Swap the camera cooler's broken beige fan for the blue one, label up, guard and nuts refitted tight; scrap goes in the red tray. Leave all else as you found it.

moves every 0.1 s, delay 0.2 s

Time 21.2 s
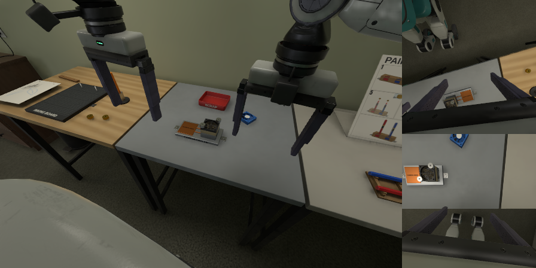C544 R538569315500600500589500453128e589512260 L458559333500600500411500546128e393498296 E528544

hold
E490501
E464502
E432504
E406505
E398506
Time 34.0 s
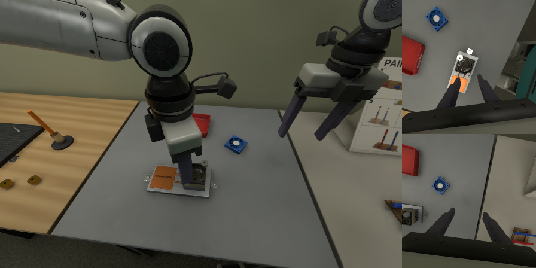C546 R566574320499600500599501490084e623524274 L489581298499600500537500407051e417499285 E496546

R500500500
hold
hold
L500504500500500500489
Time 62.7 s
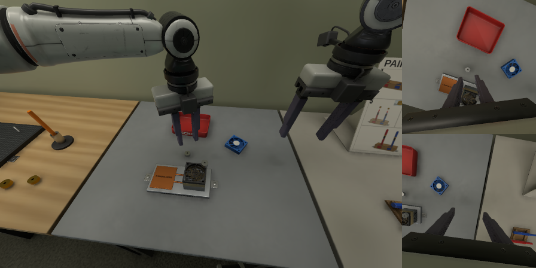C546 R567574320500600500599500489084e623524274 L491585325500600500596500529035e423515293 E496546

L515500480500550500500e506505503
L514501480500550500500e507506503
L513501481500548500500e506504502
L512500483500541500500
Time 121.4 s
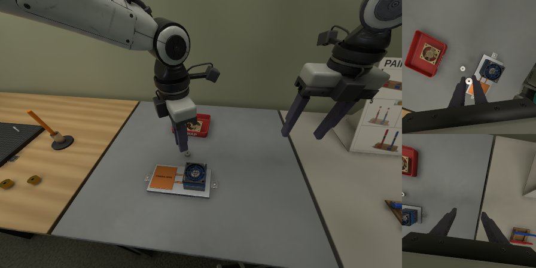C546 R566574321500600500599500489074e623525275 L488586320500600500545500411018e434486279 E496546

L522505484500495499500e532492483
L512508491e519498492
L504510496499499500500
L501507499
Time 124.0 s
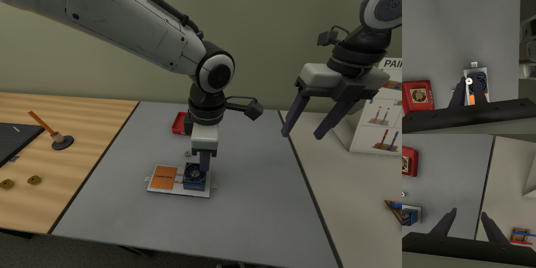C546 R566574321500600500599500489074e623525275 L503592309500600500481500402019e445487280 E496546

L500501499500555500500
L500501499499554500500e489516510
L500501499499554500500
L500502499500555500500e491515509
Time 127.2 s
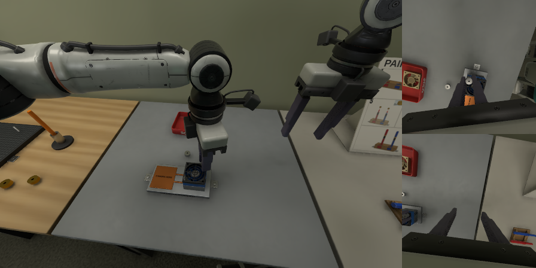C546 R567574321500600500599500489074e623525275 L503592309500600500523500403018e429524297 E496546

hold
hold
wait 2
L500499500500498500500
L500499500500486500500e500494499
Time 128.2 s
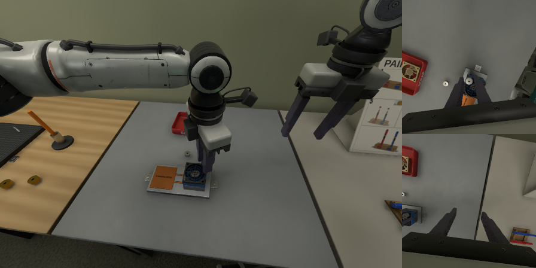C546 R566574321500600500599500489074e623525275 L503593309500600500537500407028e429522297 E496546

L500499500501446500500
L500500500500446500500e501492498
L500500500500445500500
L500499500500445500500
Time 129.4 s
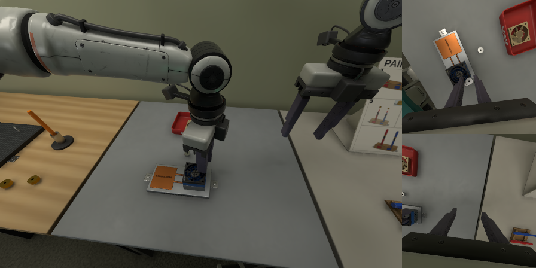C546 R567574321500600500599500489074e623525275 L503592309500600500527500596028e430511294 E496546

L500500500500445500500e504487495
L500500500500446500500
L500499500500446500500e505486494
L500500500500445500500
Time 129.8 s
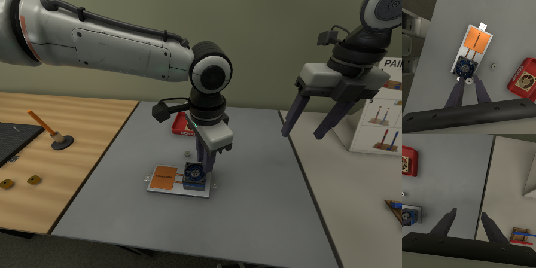C546 R567574321500600500599500489074e623525275 L503592309500600500448500585028e432506292 E496546

L500500500500445499500e506485493
L500500500500446499500
L500499500500446500500e508485492
L500500500500446500500
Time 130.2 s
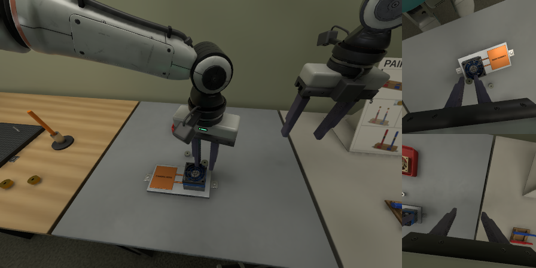C546 R566574321500600500599500489074e623525275 L503593309500600500402500520028e435500289 E496546

L500500500500446500500e510485490
L500500499500445500500
L500499500500445499500e512484488
L500499500500446499500
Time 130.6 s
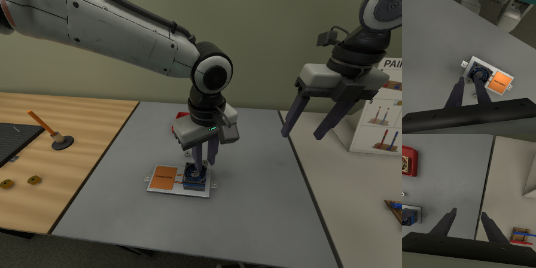C546 R567574321500600500599500489074e623525275 L503593309500600500418500442028e439494285 E496546

L500499500500446500500
L500500500500446500500e517486487
L500500500500447500500e520484483
L500500499500455500500e531481475
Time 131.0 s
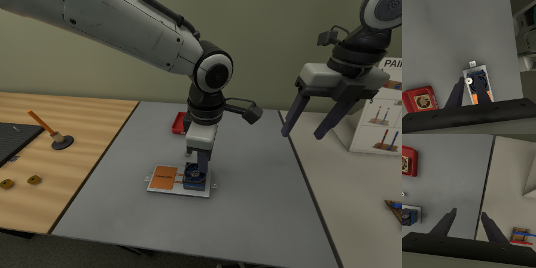C546 R567574321500600500599500489074e623525275 L503592309500600500487500401028e444487280 E496546

L500500500500465500500e539481469
L500499501500481500500e528489478
L500499501500494500500
hold
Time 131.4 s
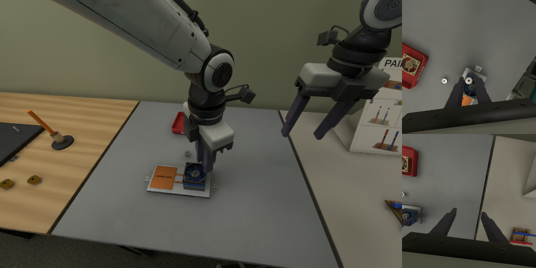C546 R567574321500600500599500489074e623525275 L503592309500600500552500415028e457479270 E496546

L501500500500500500471
hold
hold
hold
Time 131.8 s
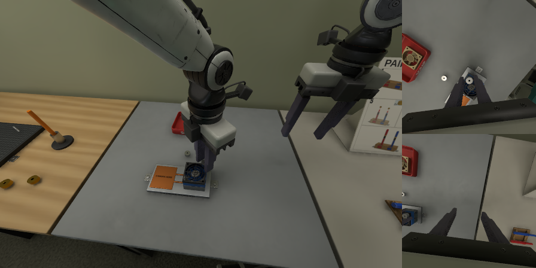C546 R567574321500600500599500489074e623525275 L503592309500600500557500418028e460479268 E496546

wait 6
L499501500
hold
hold
L499501499500514500500e485503510
L499501499500529500500e470510522
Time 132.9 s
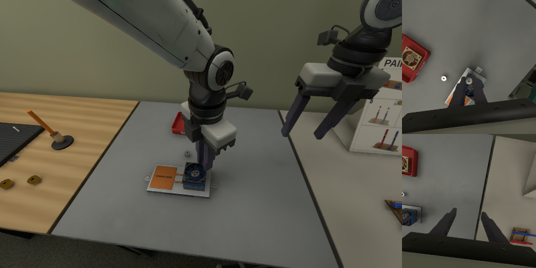C546 R566574321500600500599500489074e623525275 L503592309500600500557500418018e460479268 E496546

L499501499499542500500e465517527
L499501500499550500500
L499501499499554500500e472520522
L499501500499555500500
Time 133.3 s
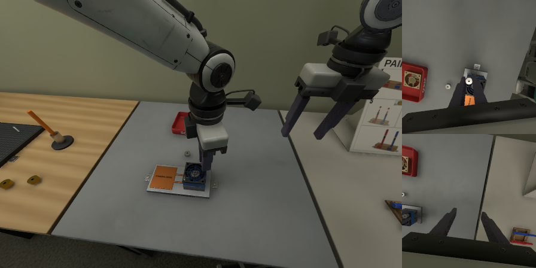C546 R567574321500600500599500489074e623525274 L503592309500600500523501403018e451483275 E496546

L499501500499555500500
L499501500499555500500
L499501500499554500500
L499501500500554500500e489516510
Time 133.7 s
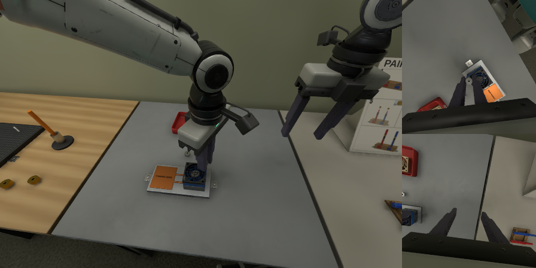C546 R566574321500600500599500489074e623525275 L503592309500600500436500423018e441491283 E496546

L499501500500554500500
L499501500500555500500e492515508
L499501500500555500500
L499501500500554500500e494514507
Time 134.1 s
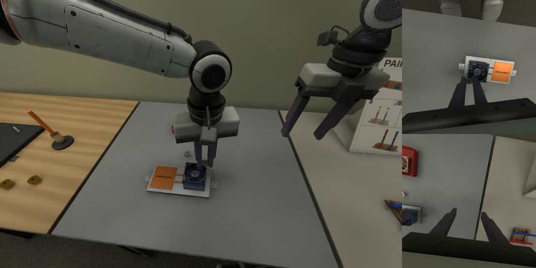C546 R566574321500600500599500489074e623525275 L503592309500600500400500494018e435498288 E496546

L499501500500554500500
L499501500500555500500e496514506
L499501500500555500500
L500501500500554500500e497511504
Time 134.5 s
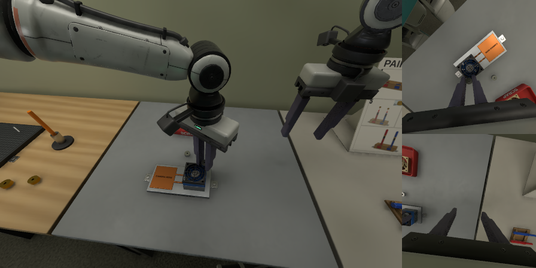C546 R566574321500600500599500489074e623525275 L503592309500600500428500569018e432505291 E496546

L500501500500554500500
L500501500500554500500
L500501500500555500500e499511504
L500501500501555500500
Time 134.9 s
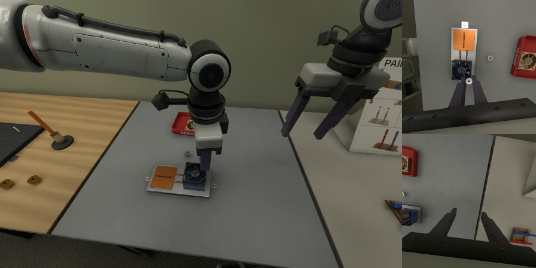C546 R567574321500600500599500489074e623525275 L503592309500600500501500600018e430510293 E496546

L500501500501554500500e498509503
L500501499500554500500
L500501499500555500500e498508502
L499501499500555500500
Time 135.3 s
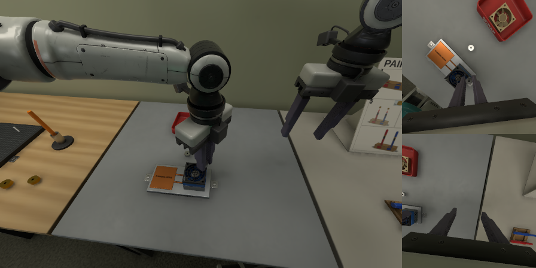C546 R566574321500600500599500489074e623525275 L503592309500600500574500568018e429515295 E496546

L499501499500555500500
L499501499500555500500e498506501
L499501499500554500500
L499501499500554500500
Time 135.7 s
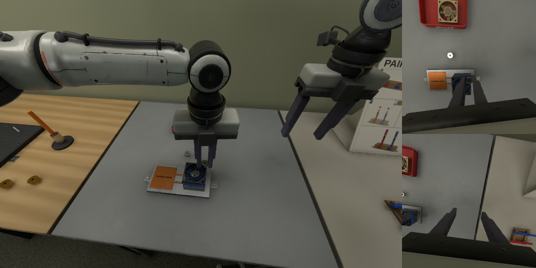C546 R566574321500600500599500489074e623525274 L503592309500600500600500492018e429519296 E496546

L499501499500555500500e498506501
L499501499500553500500
L499501499500545500500
L499501499500535500510
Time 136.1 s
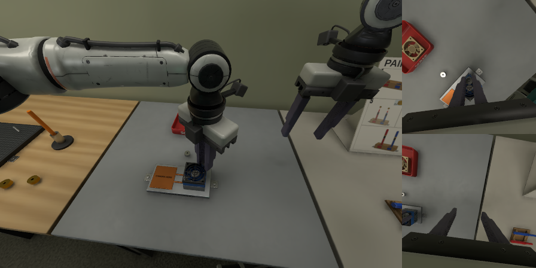C546 R566574321500600500599500489074e623525275 L503592309500600500562500422018e429522296 E496546

L499501499500520500500
L499501500500507500500
hold
hold
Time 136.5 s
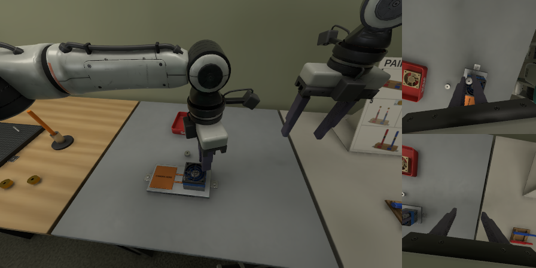C546 R566574321500600500599500489074e623525275 L503592309500600500524500403019e428524297 E496546

L500500499
hold
hold
hold
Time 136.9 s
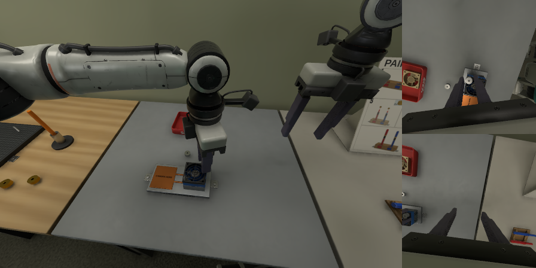C546 R567574321500600500599500489074e623525275 L502592309500600500524500403028e428524297 E496546

hold
L500500500500487500500e501494499
L500500500500471500500
L500499500500458500500
L500500500500450500500
L500500500500447500500e502492499
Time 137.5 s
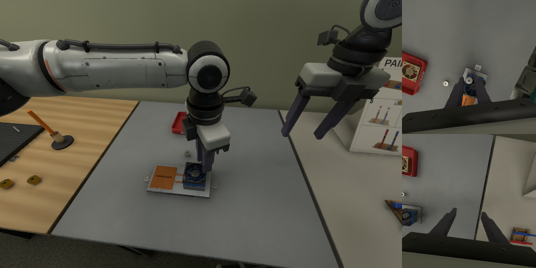C546 R567574321500600500599500489074e623525275 L502592309500600500543500410028e428522297 E496546

L500500500500446500500
L500500500500445500500e501491498
L500500500500445500500
L500500500500446500500e502491498
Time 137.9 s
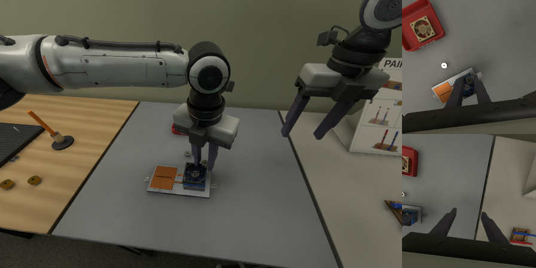C546 R566574321500600500599500489074e623525275 L502593309500600500594500466028e428520296 E496546

L500500500500446500500
L500500500500445500500e502492498
L501500500500445500500
L500500500500446500500e502489497
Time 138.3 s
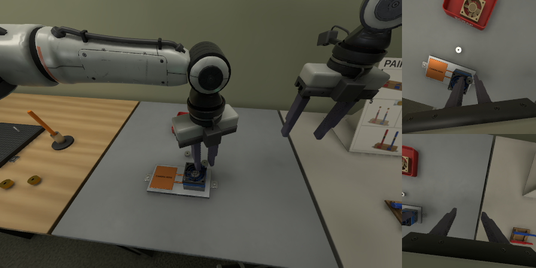C546 R567574321500600500599500489074e623525275 L502593309500600500589500546028e429517295 E496546

L500500500500446500500
L500499500500445500500e502488496
L500500500500445500500
L500500500500446500500e503489496
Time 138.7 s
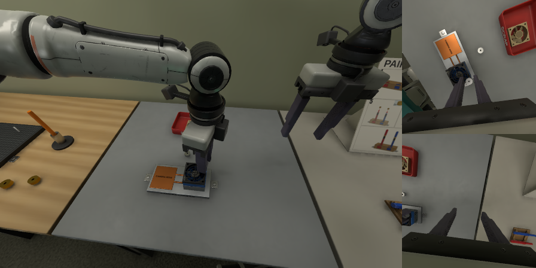C546 R566574321500600500599500489074e623525275 L502593309500600500537500593028e430513294 E496546

L500500500500446499500
L500500500500445500500e504487495
L500500500500445500500
L500500500500446500500e506486494
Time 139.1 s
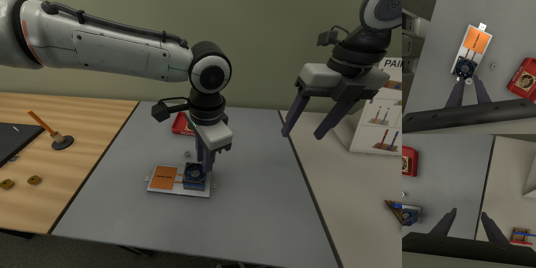C546 R567574321500600500599500489074e623525275 L503592309500600500457500590028e431508292 E496546

L500500500500446500500
L500499500500446500500e507485493
L500500500500445499500
L500500500500445499500e508485491
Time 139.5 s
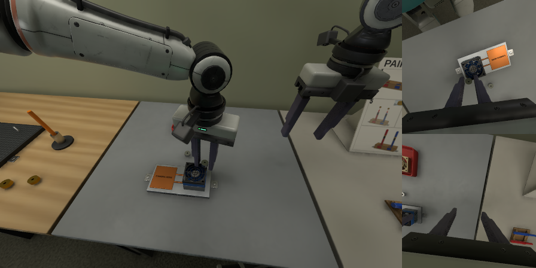C546 R567574321500600500599500489074e623525275 L503592309500600500405500530028e434502290 E496546

L500500500500446500500
L500499500500446500500
L500500500500446500500e511485490
L500500500500445500500
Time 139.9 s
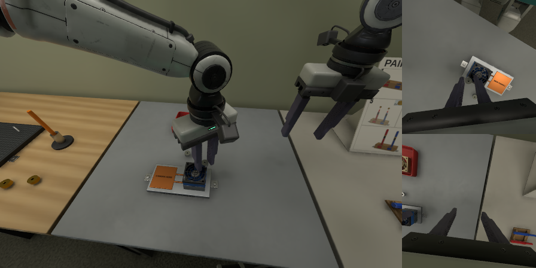C546 R567574321500600500599500489074e623525275 L503592309500600500419500442028e438495286 E496546

L500500500500445500500e514484488
L500500500500446499500
L500500499500448500500e522481481
L500500499500455500500e538475469
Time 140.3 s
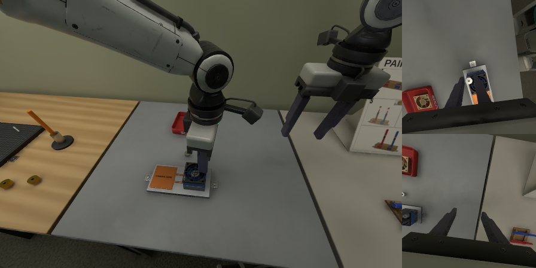C546 R566574321500600500599500489074e623525275 L502592309499600500488500401028e443489282 E496546

L500499500500465500500e544477465
L500499501500481500500
L500500501500494500500e510496492
hold
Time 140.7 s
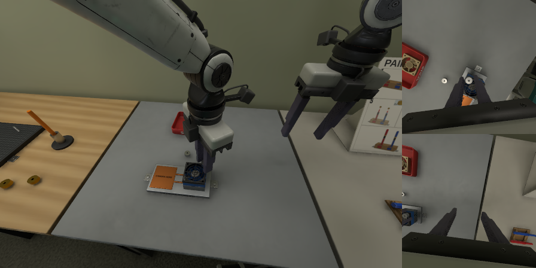C546 R566574321500600500599500489074e623525275 L502592309500600500552500415028e457479270 E496546

L501500499500500500472
hold
hold
hold
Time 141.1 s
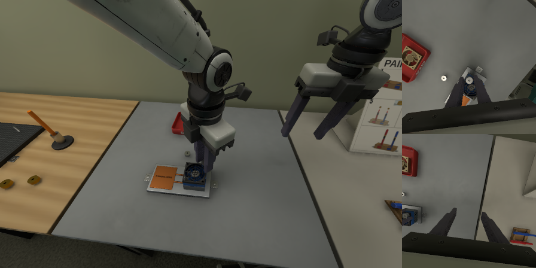C546 R566574321500600500599500489074e623525275 L502592309500600500557500418028e460479268 E496546

hold
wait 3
L500500500500514500500e486504510
L500500500500529500500e471511521
L500500500500542499500e465517526
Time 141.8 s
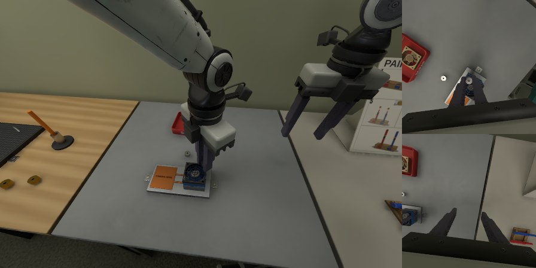C546 R567574321500600500599500489074e623525275 L503592309500600500557500418018e460479268 E496546

L500500500500550499500
L500500500500553500500e473520522
L500500500500554500500
L500500500499554500500
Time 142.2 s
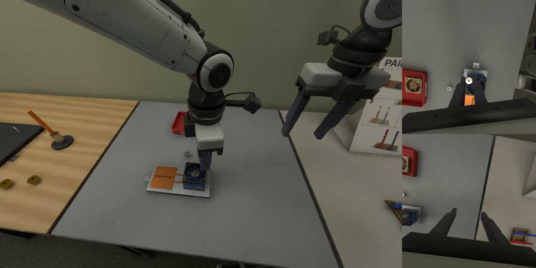C546 R567574321500600500599500489074e623525274 L503592309500600500512500401018e448484277 E496546

L500500499499554500500
L500500499499554500500e487516511
L500500499499554500500
L500500499499554500500e490515509
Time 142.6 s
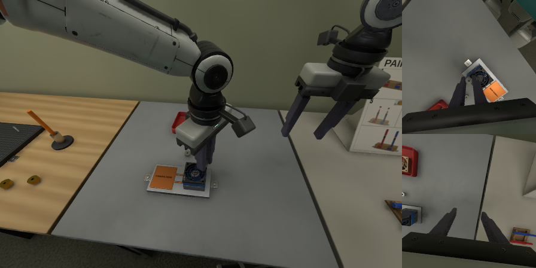C546 R566574321500600500599500489074e623525274 L503592309500600501429500430018e439493285 E496546

L499500499499555500500
L499500499500555500500e493514507
L499500499500554500500
L499500499500554501500
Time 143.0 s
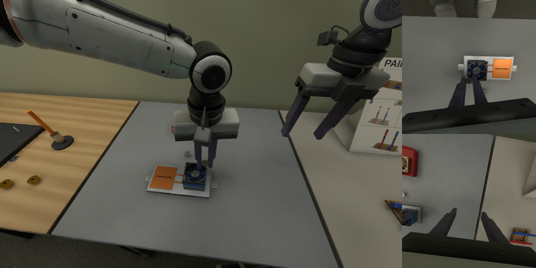C546 R566574321500600500599500489074e623525274 L503592309500600500400500494018e434500289 E496546

L499500499500555501500e496511505
L499500499500555501500
L498500499500554501500
L498500499500554501500e497511504
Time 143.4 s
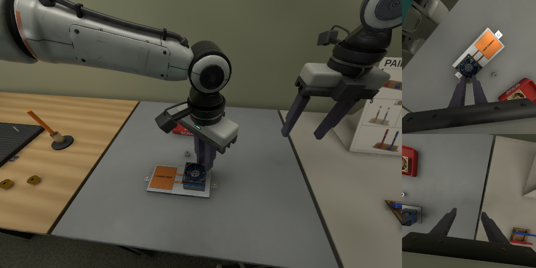C546 R567574321500600500599500489074e623525274 L503592309501600500435500576018e432506292 E496546

L498500499500554501500
L498500500500555501500e498509503
L498500500500555501500
L498500500500554500500e498510503
